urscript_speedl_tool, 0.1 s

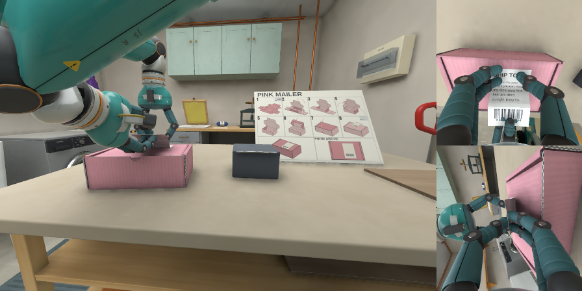R -164 44 367, 11 35 93, -5 94 -35, 0, tips 0 -8 145, 12 4 147, -12 5 146. L -172 67 451, 1 100 0, 100 -1 6, 23, tips 0 21 145, 12 -19 146, -12 -20 146. Base. Head -4 10. Camera 162, 0 18 98, 100 0 0

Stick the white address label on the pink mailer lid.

speedl(in_tool([0.000, 0.000, 0.000, 0.00, 0.00, 0.00]), a=5) # right
rq_move(255) # right
set_thumb([0.000, 0.000, 0.000]) # right
set_index([0.000, 0.000, 0.000]) # right
set_middle([0.000, 0.002, 0.011]) # right
speedl(in_tool([0.000, 0.000, 0.000, 0.00, 0.00, 0.00]), a=5) # left
rq_move(208) # left
set_thumb([0.000, 0.000, 0.000]) # left
set_index([0.000, 0.000, 0.000]) # left
set_middle([0.000, 0.000, 0.000]) # left
set_base([0.000, 0.000, 0.00])
set_head([0.00, 0.00])
